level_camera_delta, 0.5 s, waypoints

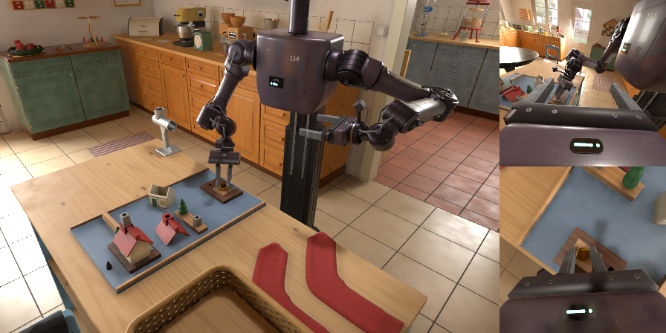R -91 654 1017, -5 89 -46, -99 0 10, 27. L 199 394 957, -81 7 58, 58 -6 81, 110. Base. Camera 712, 0 50 87, 100 -1 0

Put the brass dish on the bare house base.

R501505504476500503492 L500500500500500500500
